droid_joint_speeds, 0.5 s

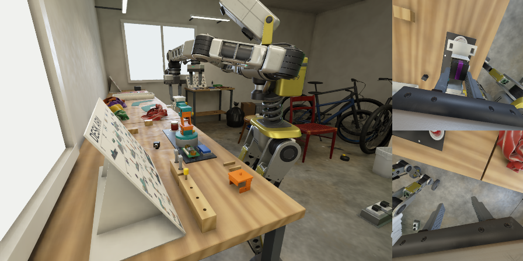R joints 91 86 -69 117 -80 109 -15, 330 -390 267, 0 0 -100, 74 -68 0, 64. L joints 102 -15 -100 54 -73 87 -4, 455 -131 210, 0 0 -100, -95 -31 0, 35. Torso joints 437. Base. Camera 405 864 352, -6 -95 -32, -100 6 -1

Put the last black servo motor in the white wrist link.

[0.00, 0.00, 0.00, 0.00, 0.00, 0.00, 0.00, 0.42, -0.04, 0.00, -0.02, 0.01, -0.02, -0.04, 0.01, 0.77, 0.000, 0.000, 0.000, 0.000]
